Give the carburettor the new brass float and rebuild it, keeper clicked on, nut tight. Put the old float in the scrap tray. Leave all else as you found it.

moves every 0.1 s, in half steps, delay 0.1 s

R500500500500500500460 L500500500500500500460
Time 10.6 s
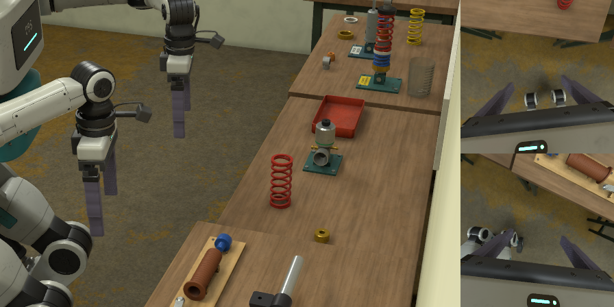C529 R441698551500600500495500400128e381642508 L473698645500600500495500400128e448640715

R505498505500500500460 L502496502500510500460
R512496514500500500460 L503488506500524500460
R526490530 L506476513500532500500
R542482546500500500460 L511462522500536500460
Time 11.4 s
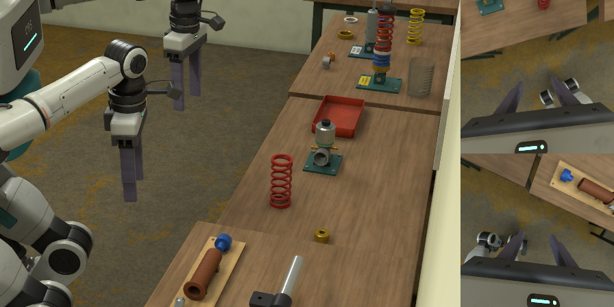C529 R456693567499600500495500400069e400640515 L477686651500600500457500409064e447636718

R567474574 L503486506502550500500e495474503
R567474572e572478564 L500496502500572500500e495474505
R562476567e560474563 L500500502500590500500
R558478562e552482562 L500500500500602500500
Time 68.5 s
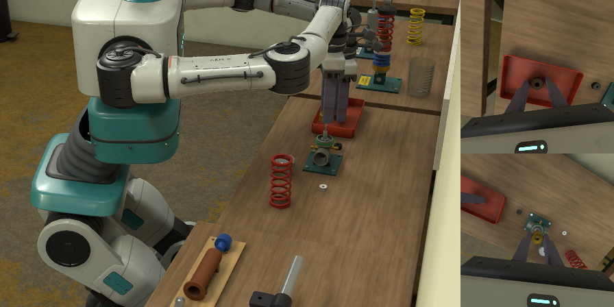C529 R558699654500600500500500400032e527639586 L575728714500600500507500400046e510654751

R500516500 L498472498
R500520500 L496450497
R500522500 L492434499
R500522500 L484426500
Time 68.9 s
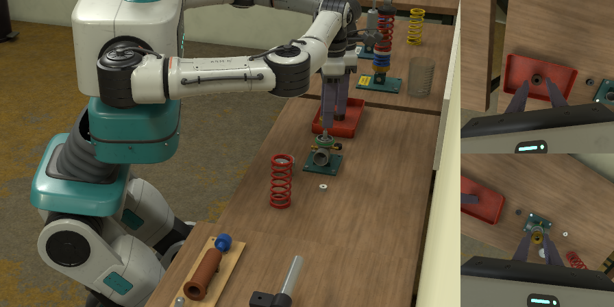C529 R558703654500600500500500400032e528640586 L574720714500600500507500400046e510652752

R500522500 L472424500
R500522500 L458422500
R500522500 L447426501e474468529
R500520500 L448434499e474472525
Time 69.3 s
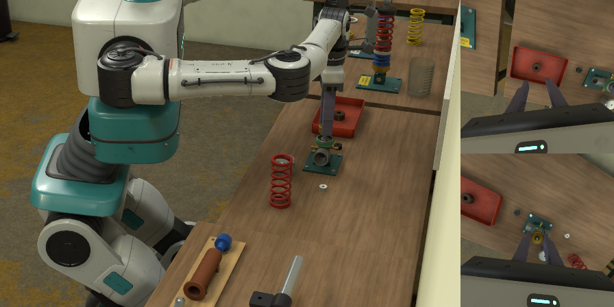C529 R558708654500600500500500400032e528643585 L567703714501600500507500400046e506646756

R500518498 L456446498e481480518
R500516498 L470466500e488488511
R500512500 L482482500e493492505
L492494499
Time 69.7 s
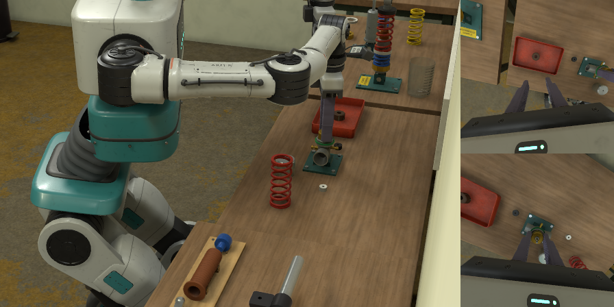C529 R558712654500600500500500400032e528644585 L559693714501600500507500400046e502641761

hold
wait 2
R500500500
hold
hold
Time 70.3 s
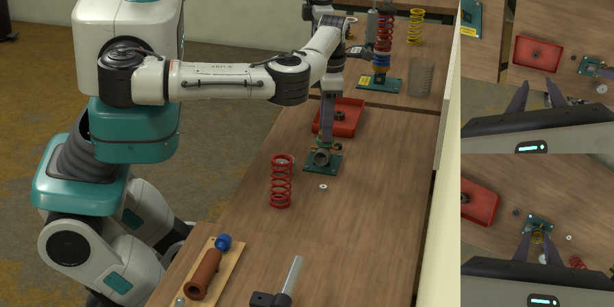C529 R558712654500600500500500400032e528645585 L558692714500600500507500400046e501641761

hold
R500500500500500500514
hold
hold
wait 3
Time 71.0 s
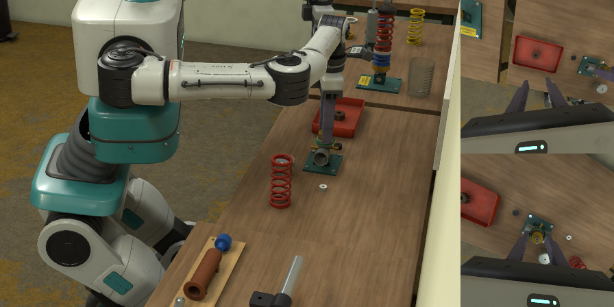C529 R558712654500600500500500400046e528645585 L558692714500600500507500400046e501641761

hold
R500494500
R500484500
R500460500
R500436500
R497440477
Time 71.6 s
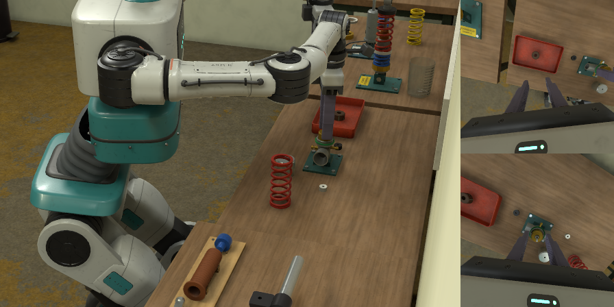C529 R558707654500600500500500400046e528643585 L558692714500600500507500400046e501641761

R493466445
R493496418
R490520408
R490540410
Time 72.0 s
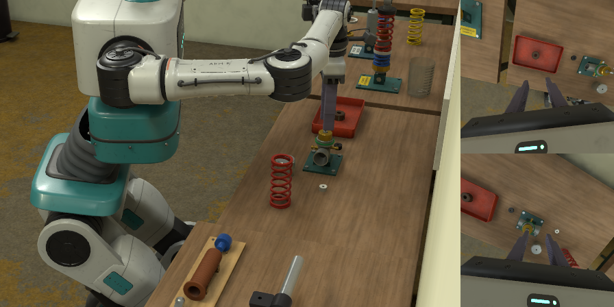C529 R557699643501600500500500400046e527639574 L558692714500600500507500400046e501641761

R491556420
R492568440
R495578465
R498566486
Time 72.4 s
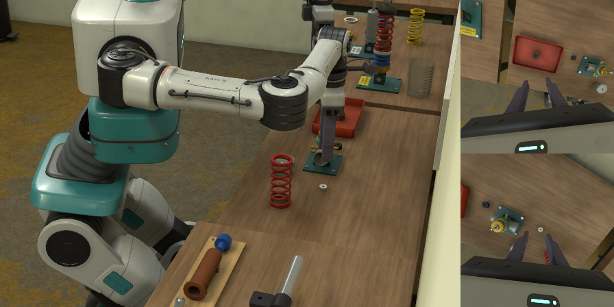C529 R555709627500600500500500400046e524645557 L558692714500600500507500400046e501641761

R501544496
R502522500
hold
R500502500
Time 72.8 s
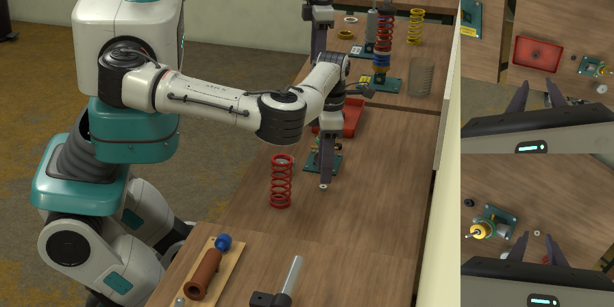C529 R555721624500600500500500400046e523650556 L558692714500600500507500400046e501641761

hold
R500500500500500500488
R500504500
R500512500
R500524500
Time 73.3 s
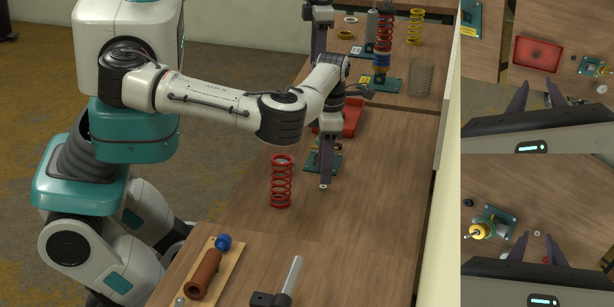C529 R555722624500600500500500400046e523651556 L558692714500600500507500400046e501641761

R500532500
R500532500
R500526500
R500516500
